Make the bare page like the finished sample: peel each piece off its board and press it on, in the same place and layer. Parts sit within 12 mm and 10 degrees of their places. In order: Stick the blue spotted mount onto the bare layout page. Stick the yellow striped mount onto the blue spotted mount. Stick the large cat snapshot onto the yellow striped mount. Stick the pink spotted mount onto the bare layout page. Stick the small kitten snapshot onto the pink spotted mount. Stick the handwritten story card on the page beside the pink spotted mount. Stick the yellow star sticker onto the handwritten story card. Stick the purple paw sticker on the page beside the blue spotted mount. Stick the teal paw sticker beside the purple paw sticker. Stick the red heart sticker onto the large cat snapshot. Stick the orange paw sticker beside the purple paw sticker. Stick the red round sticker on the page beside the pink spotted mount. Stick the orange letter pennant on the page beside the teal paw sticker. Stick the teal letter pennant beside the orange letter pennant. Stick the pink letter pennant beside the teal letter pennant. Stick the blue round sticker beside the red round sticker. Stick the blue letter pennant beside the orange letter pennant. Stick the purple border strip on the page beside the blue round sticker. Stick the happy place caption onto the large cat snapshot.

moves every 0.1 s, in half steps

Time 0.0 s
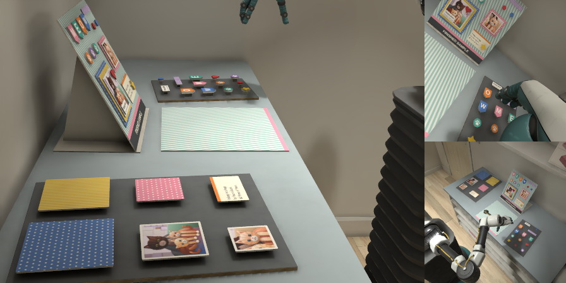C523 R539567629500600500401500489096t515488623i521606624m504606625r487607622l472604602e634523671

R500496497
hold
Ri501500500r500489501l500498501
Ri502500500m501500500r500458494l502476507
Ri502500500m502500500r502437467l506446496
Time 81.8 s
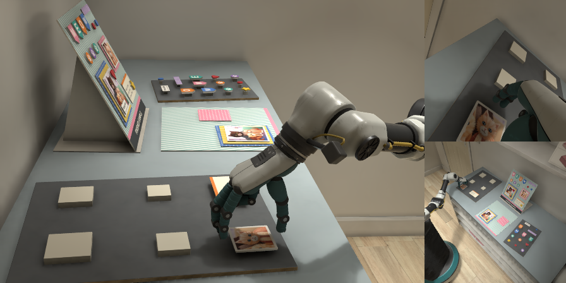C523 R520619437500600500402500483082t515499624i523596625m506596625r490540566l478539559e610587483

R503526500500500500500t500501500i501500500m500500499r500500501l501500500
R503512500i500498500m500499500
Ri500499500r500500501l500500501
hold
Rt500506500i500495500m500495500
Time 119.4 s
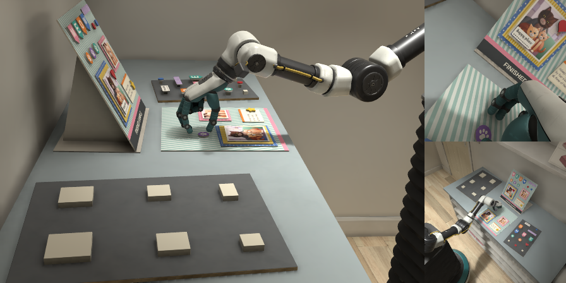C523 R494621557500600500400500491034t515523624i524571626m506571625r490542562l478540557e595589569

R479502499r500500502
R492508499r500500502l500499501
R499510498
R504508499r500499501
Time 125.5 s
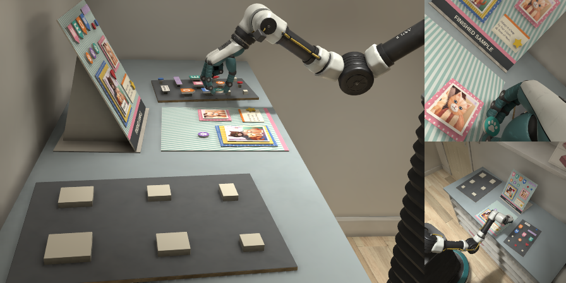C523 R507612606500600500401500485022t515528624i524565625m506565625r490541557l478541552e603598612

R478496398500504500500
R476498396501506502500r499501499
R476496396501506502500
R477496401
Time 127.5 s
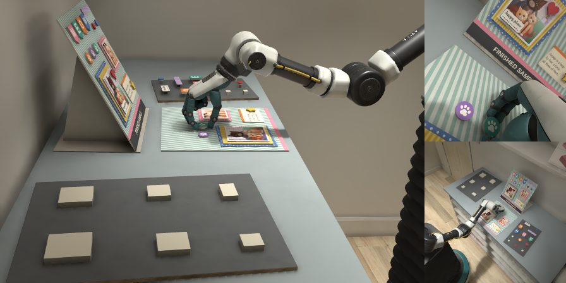C523 R497624569500600500401500490024t515527625i524567626m506566625r490542556l478541551e598595577

Rt500497500i500504500m500504500
hold
Rt500498500i500501500m500501500r500499502l500500502
Rt500499500r500499506l500499503
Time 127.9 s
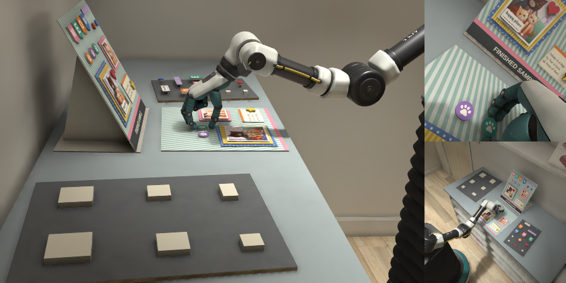C523 R497624569500600500401500490030t515524624i524570626m506569625r490541557l478541552e598595577

R502494499t500497500i500502500m500502500
R499488498t500498500l501498505
R494482499r500500502l500500503
R482482499r500500502l500500503
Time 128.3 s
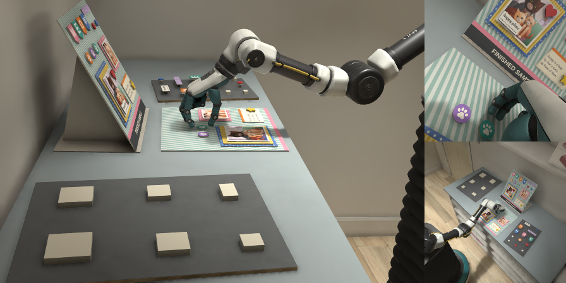C523 R496622569500600500400500490034t515522624i524572626m506571625r490540563l478540557e597594577

R470490498r500500502
R470496498r500500502l501500502
R479502499r500500502
R490508500
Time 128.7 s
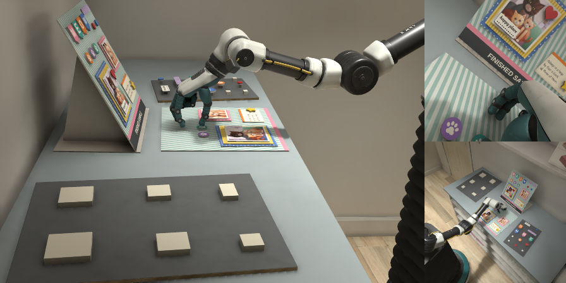C523 R490622569500600500401500490034t515522624i524572626m506571625r490540565l479540559e593588576

R500510500r500500501l500499501
R504510499
hold
hold
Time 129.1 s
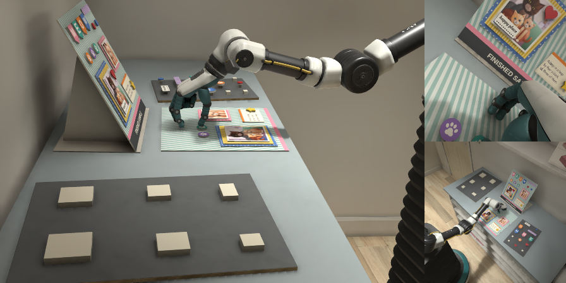C523 R490622569499600500400500490035t515522624i524572626m506571625r490540566l478539560e592587576

R504496499
R505482503t500499500m500501500
R507466522500504500500
R510454545500510503500
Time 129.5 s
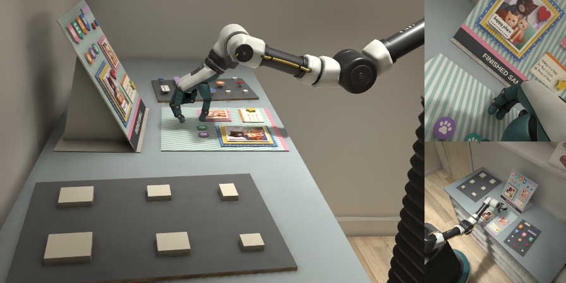C523 R490619572500600500400500492036t515521624i524572626m506572625r490540566l478539560e592587577

R514462573501514502500
R518476593500518500500
R518482600500520500500
R518486600500518500500
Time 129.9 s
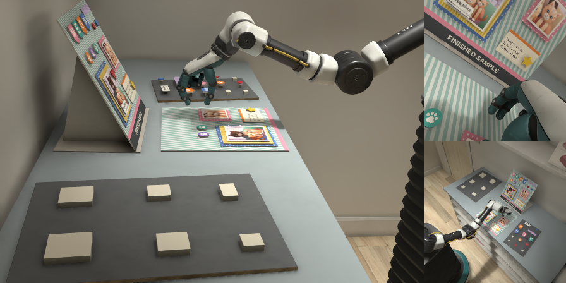C523 R493614591499600500400499505036t515521624i524572626m506572625r490540566l478539560e593591587

R518488600500518500500
R518490603500520500500
R518490603500520500500
R518490600500520500500
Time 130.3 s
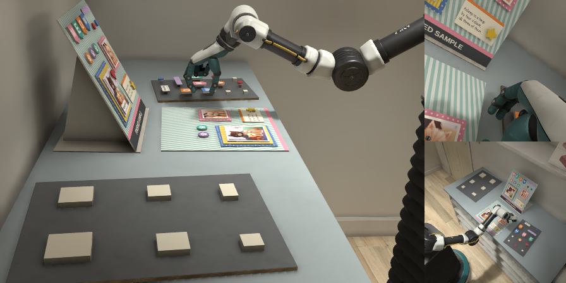C523 R496613613500600500402500519036t515521624i524572626m506572625r490540566l478539560e595592601

R518490600500520500500
R518492600500518500500
R520492602502518499500
R518490603500520500500
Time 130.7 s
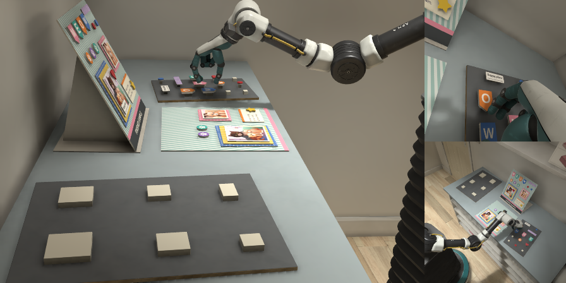C523 R500612635500600500405500532036t515521624i524572626m506572625r490540566l478539560e598591614

R518490603500520500500
R520490602500520500500
R520490602501520502500
R518490600501518502500
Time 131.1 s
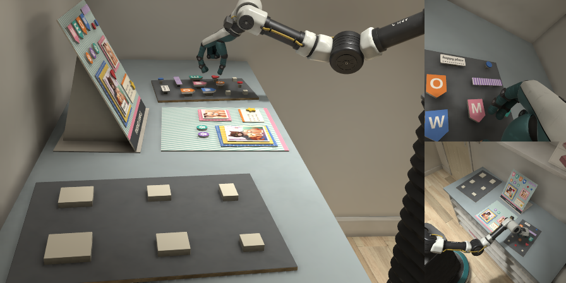C523 R502611654500600500410500544036t515521624i524572626m506572625r490540566l478539560e600586625

R517490589500516500500
R515490577502516499500
R511492555502512499500
R510494538501508502500
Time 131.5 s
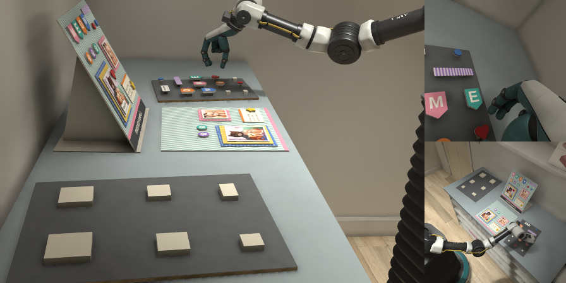C523 R505610672500600500416500554036t515521624i524572626m506572625r490540566l478539560e599581630

R506494518
hold
hold
hold
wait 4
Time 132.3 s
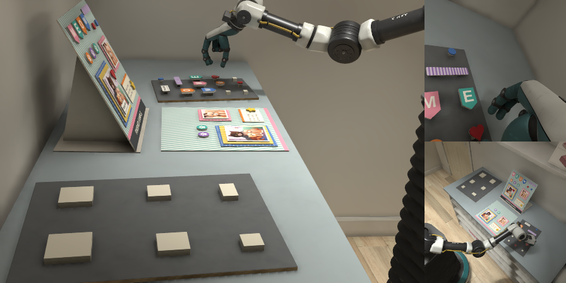C523 R505610674500600500416500555036t515521624i524572626m506572625r490540566l478539560e599580631

R505506496
R505518496
R506534498
R504542499499500498500t500501500i500499500
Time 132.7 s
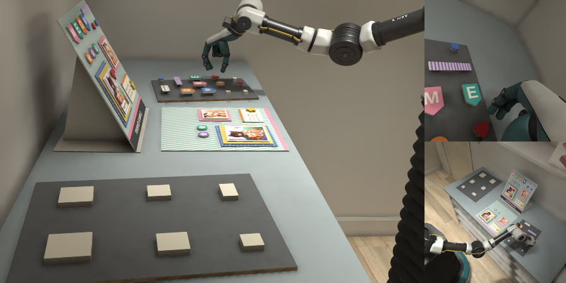C523 R506615673500600500416500555036t515521624i524572626m506572625r490540566l478539560e600582631

R504538499t501506499i500497499m500498499r500500499l501500499
R503526498t500501500i500499500m500499500r500500501l501500500
R505512496t500504500i500498500m500498500r500500499
Rt500507499i499496500m500497500r500500497l500500498
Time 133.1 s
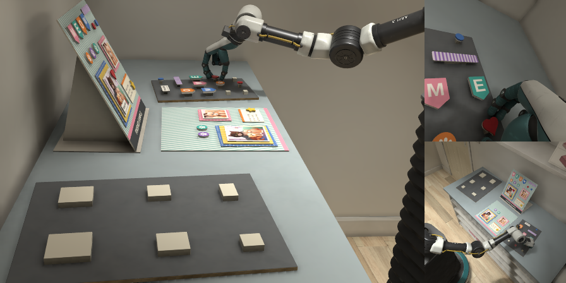C523 R506621673500600500416501555030t515525624i524569625m506570625r490540566l479539559e601583630

Rt500499500i500501500m500499500r500500501l500500501
Rt500503500i500495500m500495500r500500501l500500501
hold
Rm500496500
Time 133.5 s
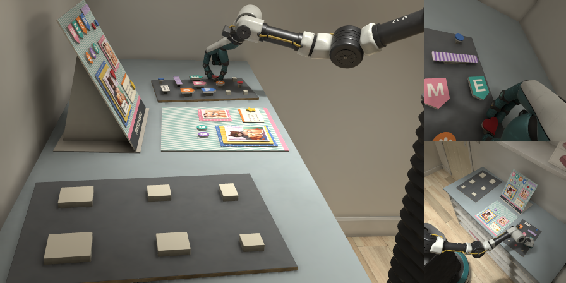C523 R506621673500600500416500555023t515528624i524565625m506567625r490540566l479539560e601583630

Rt500503500i500499500m500501500
Rt500503500
hold
Rt500499500i500499500m500499500
Rt500502499i499496499m500497499r500500499l500500499
R503494498t500504499r500500497l500500497
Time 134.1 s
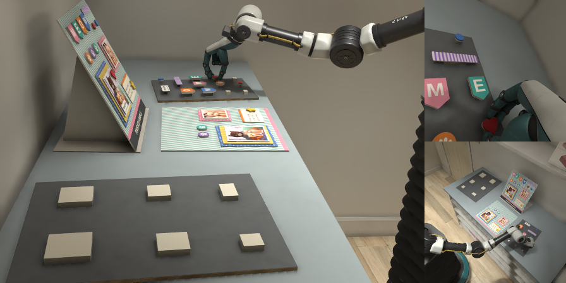C523 R506621673500600500416501555019t515532624i524564625m506566625r490540565l479539559e601583630

R503482498i499496499m500497499l501500497
R503468495r500500497
R506458475m500499500r500500497l501501498
R506460447500502500500m500499500l500500498
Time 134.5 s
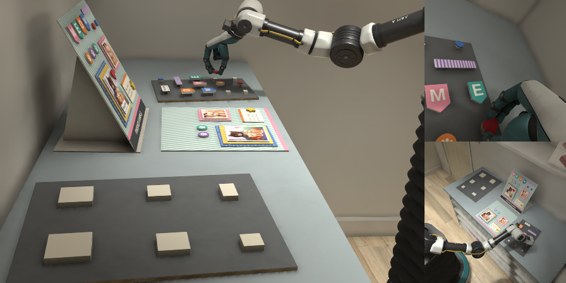C523 R506615670500600500416500555018t515532624i523563625m506566625r490540561l479540556e601583631

R509470419502504499500r500501498l500500498
R510478400t501505499m500498500r500501498l500501498
R511486394500504500500t501506498i500497499m500497499r500501498
R511490394t501507498i500496499r500501498l500501498
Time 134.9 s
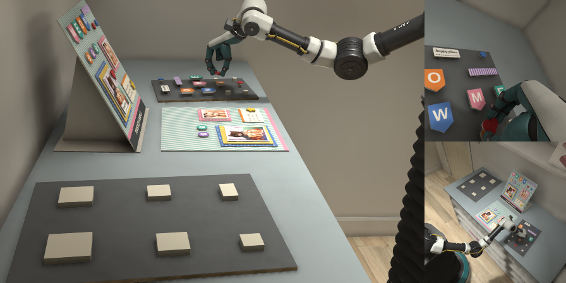C523 R508612650500600500418500558017t515532624i524563625m506565625r490541559l479541553e603591625

R511494394500504500500r500501498
R511494394r500501498l500501498
R511496392499504498500t500505499
R511494392t500504499i499497499r499501499
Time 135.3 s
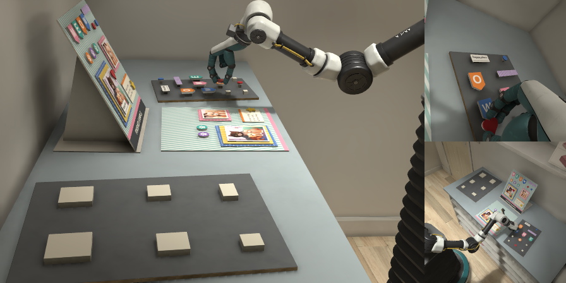C523 R510611628500600500420500560017t515532624i524563625m506565625r490542557l478542551e602597611

R511494394500502500500m500498499
R509494393500502500500r500500501l500500501
R511494394500504500500i500498500m500499500
R511494394500504500500
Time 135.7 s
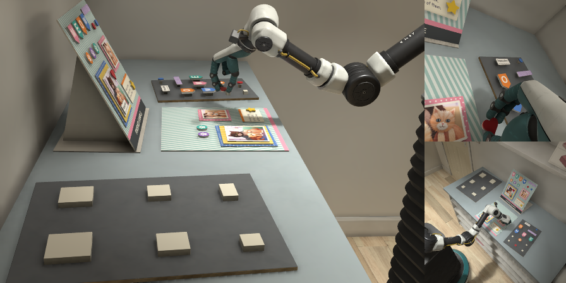C523 R511611608500600500421500561017t515532624i524563625m506565625r490542558l478542552e601601594

R511496394500504500500
R509496393
R509494393500504500500
R511494394
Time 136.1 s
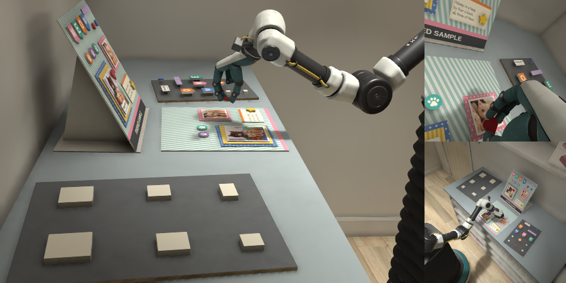C523 R513610583500600500423500564017t515532624i524563626m506566625r490542558l478542552e603600575

R509494406500502500500
R509496419500502500500
R507496438
R505496458
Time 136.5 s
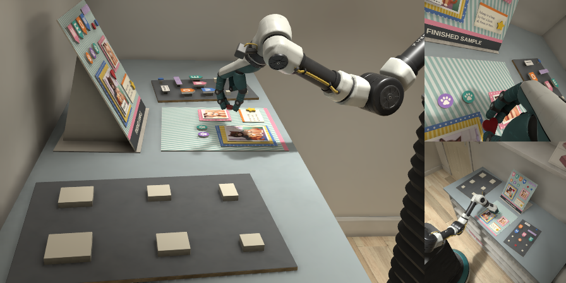C523 R515610567500600501424500565017t515532624i524563626m506566625r490542558l478542552e605597562

R504496479
hold
hold
hold
R502496499500502500500
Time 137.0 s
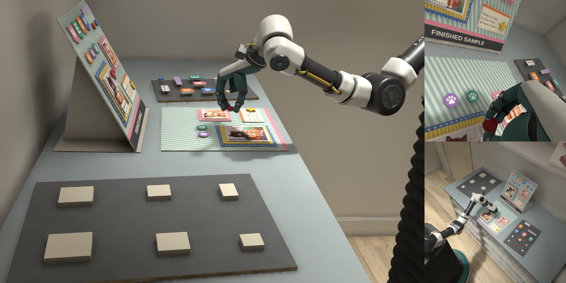C523 R515610566500600500424500565017t515532624i524563626m506566625r490542558l478542552e605597561

R502498499
R503508500
R503520500
R502534503498500501500
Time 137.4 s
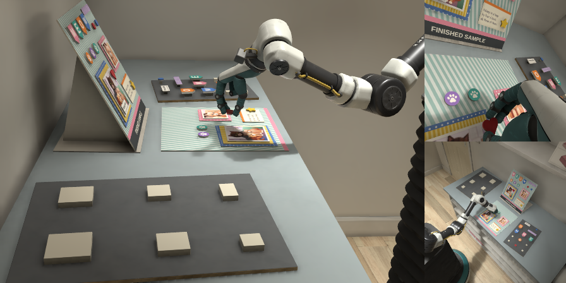C523 R515613566500600500424500565017t515532624i524563626m506566625r490542558l478542552e606597561

R501542502
R503538500
R503528498t501503499
R503514498t500501500i500499500m500499500
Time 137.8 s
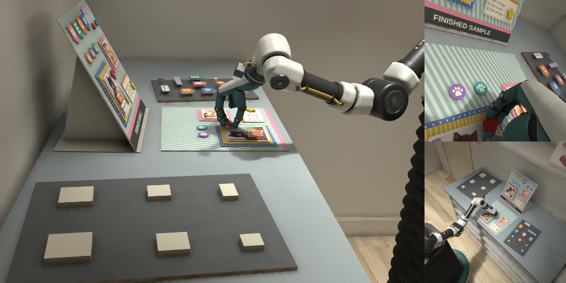C523 R515622566500600500424500565018t515532624i524563626m506566625r490542558l478542552e608600562

Rt500499500i500501500m500501500
Rt500497500i500503500m500504500
Ri500503500m500503500
Rt500498500i500503500
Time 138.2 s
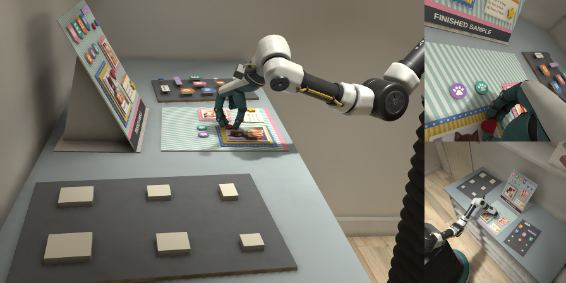C523 R515622566500600500424500565023t515529624i524566626m506569625r490542558l478542552e608601562

R503494500t500496501i500504500m500501500r500500502l501498503
R501488502t500496501l500499503
R498482504t500496501r500497504l501498503
R489484512r500497504l501498503
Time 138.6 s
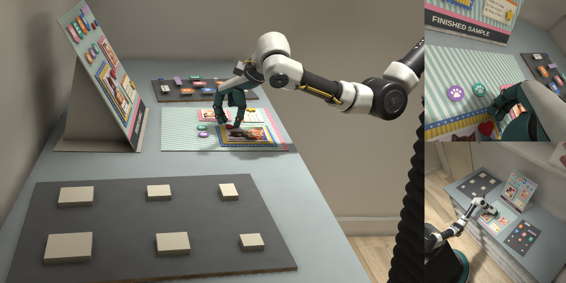C523 R514620567500600500424500565030t515525625i524570626m506570625r490540561l479539556e608600562

R482490519r500498504l501499503
R482496519
R488500514r500500502
R495506507r500501501l500500501
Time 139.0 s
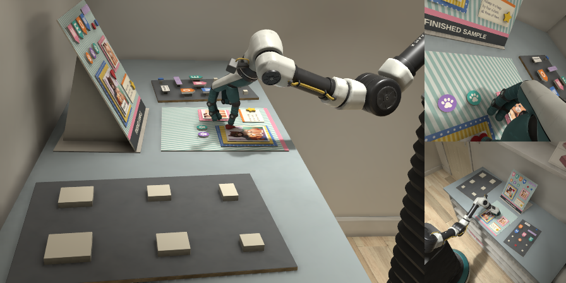C523 R511620571500600500424500565030t515524625i524570626m506570625r490539565l479539558e605598565

R501512502r500501501l500500501
Rr500501501l500500501
R503510498
R502510499t500499500
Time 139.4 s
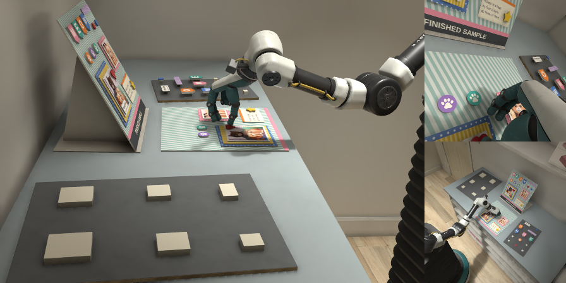C523 R510620571500600499424500565030t514524625i524570626m506570625r490540566l479539559e604598566

hold
R504506499
R504494499t501499500
R502480503t501496500i500503500m500504500
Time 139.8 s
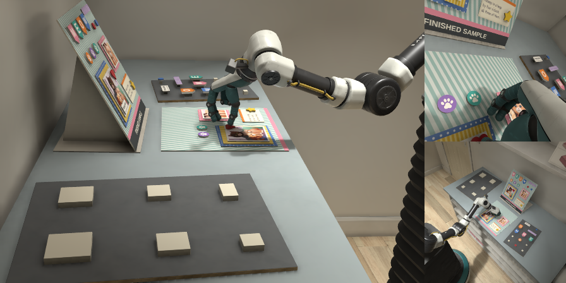C523 R510620571500600499424501565031t515523624i524570626m506570625r490540566l479539559e604598566

R503470526501492502500t501495500
R504466553501484502500t500497500
R505474580500476500500
R503480597500470500500t500501500
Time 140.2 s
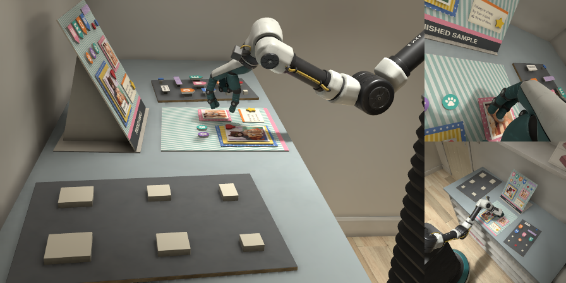C523 R510615584500600499416500555039t515520624i524573626m506574625r490540566l479539559e603600574

R502488603500468500500
R502488606500468500500
R502488603500468500500
R502488603500468500500
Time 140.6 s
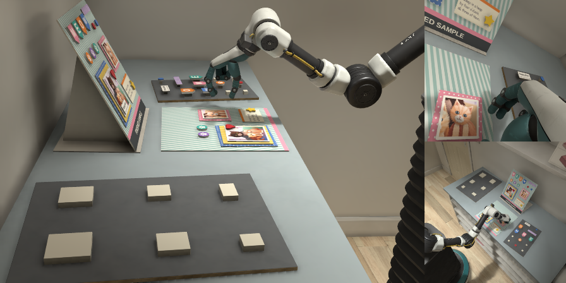C523 R510613606501600500406501533038t515521624i524573626m506574625r490540566l479539559e604602596

R502490603500468500500
R502490606500468503500
R502490606500468503500
R502488603500468500500
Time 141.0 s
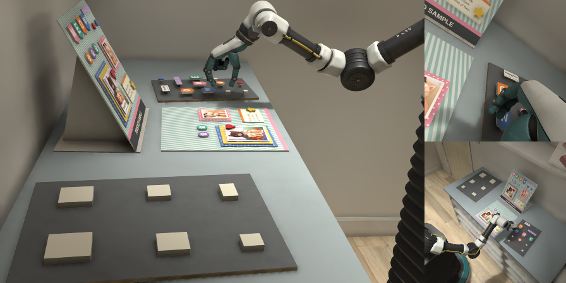C523 R510612628500600500401500510038t515521624i524573626m506574625r490540566l479539559e607598621

R502488603500468500500
R501490601498468501500
R502490593498472501500
R504490579498476501500
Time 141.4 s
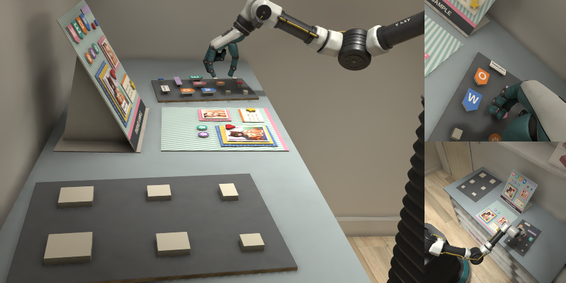C523 R510610649500600499401500488038t515521624i524573626m506574625r490540566l479539559e609587637

R503492559501482502500
R503494539501486502500
R502496519
hold
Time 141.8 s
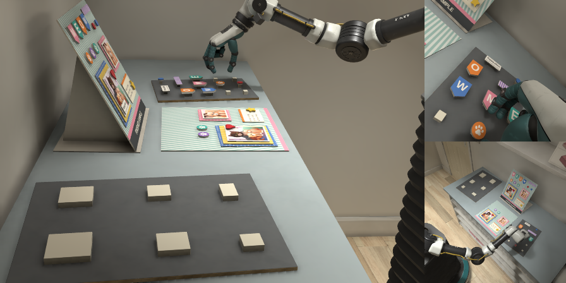C523 R510610657500600500402500480038t515521624i524573626m506574625r490540566l479539559e608581641

R503496498
hold
R503498498
R503506498
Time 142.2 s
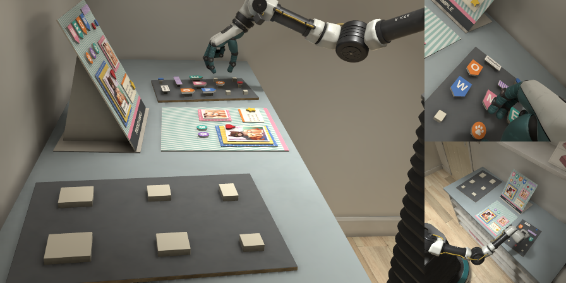C523 R510610657500600500402500480038t515521624i524573626m506574625r490540566l479539559e608581641

R500518497
R500532497
R502540496502498499500t500501500i500498500
R502536496t500506499i499496499m500497499r500500499l500500499
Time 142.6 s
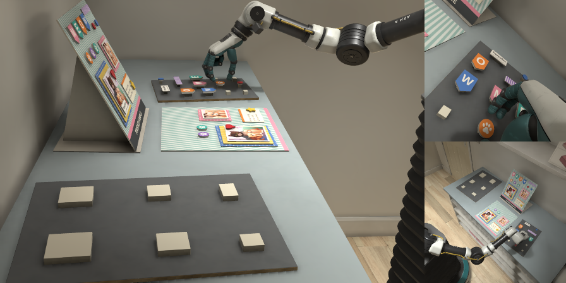C523 R509618656501600500402501480036t515521624i524572626m506574625r490540566l479539559e608583639

R503526498t500501500i500499500m500499500r499500500l500500501
R504512499m500498500
R504502499i500501500r500500501l500500501
hold
Rt500505500i500494500m500495500
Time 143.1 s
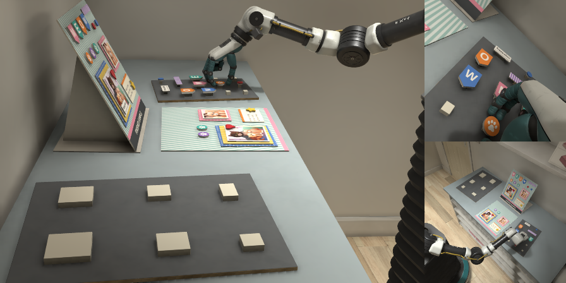C523 R509621656500600500402500480034t515522624i524571625m506571625r490540566l478539560e608585638

Ri500495500
Rt500505500i500495500m500495500
Rt500504500i500495500m500495500
Rt500504500i500499500
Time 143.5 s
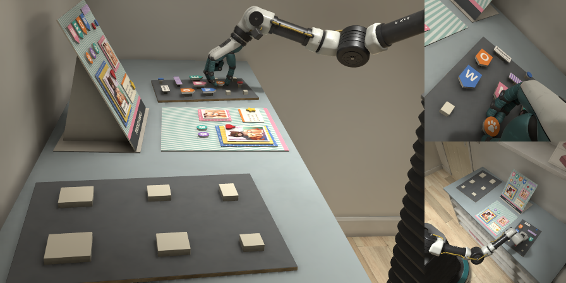C523 R509621656500600500402500480023t515527625i524566626m506565626r490540566l478539560e608585638

Rt500503499i499498499m500499499r500500499l500500499
Rt500508497i499496498m500498498r500500497l501500497
Rm500497498
R503492498t500508498i500495499m500496499r500500497l501501497
R503480498r500500497l501501497
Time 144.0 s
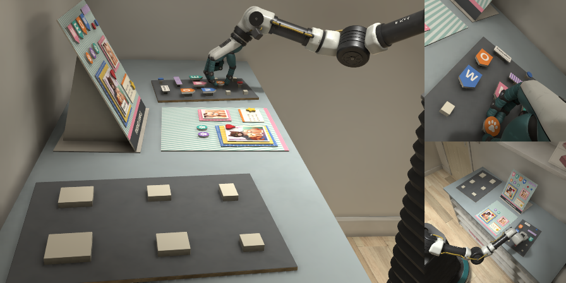C523 R509621656500600500402501480022t515528624i524565625m506565625r490540563l479539557e608585638

R502468493i499495499r500500497
R500460472500502500500t501508499r500500497l500500498
R496460444
R494472415500502500500r500501497l500500498
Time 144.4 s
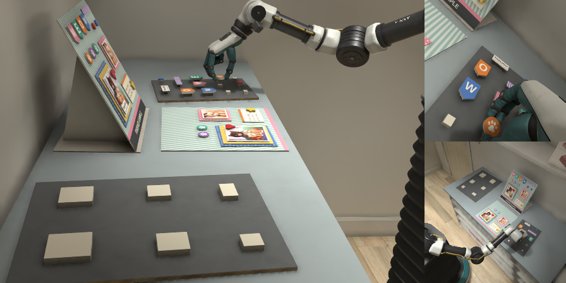C523 R509614651500600500402500480022t515528624i524565625m506565625r490540560l479540554e607585637

R493482398500504500500
R493490391
R491494389500502500500r499501498l500501499
R491496389500504500500
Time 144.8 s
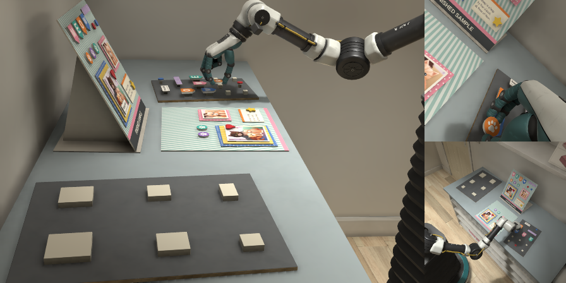C523 R507613629500600500402500483022t515528624i524565625m506565625r490541557l479540552e604592626

R493496391
R493494391500502500500r500502499l500501499
R493496391500502500500
R491496389500504500500
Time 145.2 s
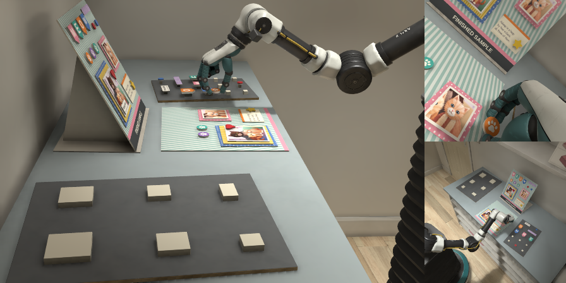C523 R505612606501600500401501485022t515528624i524565625m506565625r490543556l478542551e601597608

R491496392500504500500
R491498389500504500500
R493498391
R493496391500502500500
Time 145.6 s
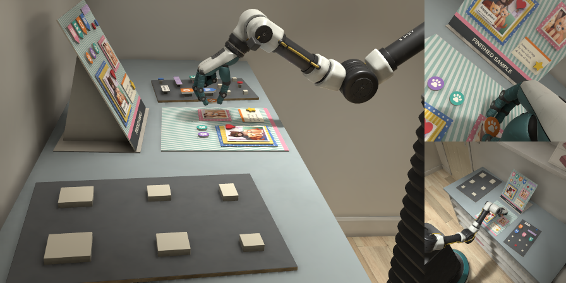C523 R503613583501600500401501488022t515528624i524565625m506565625r490543556l478542551e598597588

R491496392500504500500
R491496389
R493498391501504502500
R493496401
